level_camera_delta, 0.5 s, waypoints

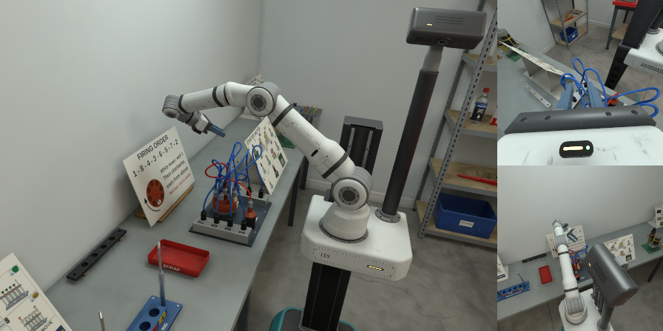R -80 537 1339, 79 54 30, 36 0 -93, 26. Base. Camera 1716, 3 45 89, 100 -6 0

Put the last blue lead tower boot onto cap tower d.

done
